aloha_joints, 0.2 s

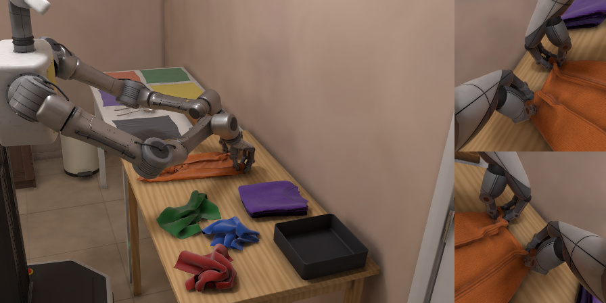R joints 56 17 -51 68 38 -63 27, 778 -18 798, -6 -3 -100, 90 44 -7, 2, tips 18 46 131, 24 63 135, 6 64 135, -11 59 132. L joints 50 27 -47 77 41 -64 23, 769 110 798, -6 3 -100, -90 43 7, 2, tips 18 -45 132, 25 -63 135, 6 -63 135, -11 -59 131. Torso joints 698. Base. Camera 280 -1733 1747, 23 87 -44, 97 -23 4
[0.879, 0.463, -0.817, 1.339, 0.721, -1.117, 0.404, 0.02, 0.018, -0.045, 0.132, 0.025, -0.063, 0.135, 0.006, -0.063, 0.135, -0.011, -0.059, 0.131, 0.978, 0.298, -0.889, 1.183, 0.672, -1.096, 0.478, 0.02, 0.018, 0.046, 0.131, 0.024, 0.063, 0.135, 0.006, 0.064, 0.135, -0.011, 0.059, 0.132, 0.698, 0.000, 0.000, 0.000]

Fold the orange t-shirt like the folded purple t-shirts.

[0.883, 0.472, -0.812, 1.362, 0.729, -1.140, 0.406, 0.00, 0.018, -0.055, 0.128, 0.024, -0.055, 0.132, 0.006, -0.059, 0.133, -0.011, -0.059, 0.131, 0.976, 0.310, -0.881, 1.216, 0.675, -1.121, 0.486, 0.00, 0.018, 0.054, 0.128, 0.023, 0.056, 0.132, 0.007, 0.060, 0.133, -0.011, 0.059, 0.131, 0.698, 0.000, 0.000, 0.000]
